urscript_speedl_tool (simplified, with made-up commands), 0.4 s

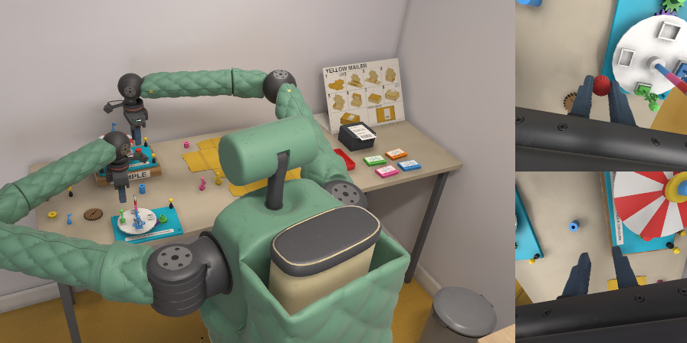R -378 964 1524, 1 100 0, -48 1 88, 30. L -393 1068 1321, 0 100 0, 32 0 -95, 22. Camera 1155, 4 58 82, 100 -6 0

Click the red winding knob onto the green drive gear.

right: speedl(in_tool([-0.054, 0.149, 0.000, 0.00, -0.01, -1.20]), a=5)
right: rq_move(184)
left: speedl(in_tool([0.215, 0.126, -0.008, 0.00, -0.01, 0.00]), a=5)
left: rq_move(255)
